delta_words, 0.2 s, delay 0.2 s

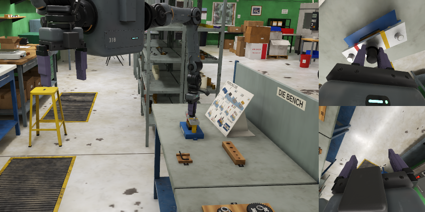R -233 169 773, 0 100 0, -61 0 -79, 94. L 216 598 1842, 0 100 0, -53 0 -85, 35. Base. Camera 730, 1 29 96, 100 -3 0

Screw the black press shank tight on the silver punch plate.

R right 0 L near 1 cw 51 close 6 B500500500
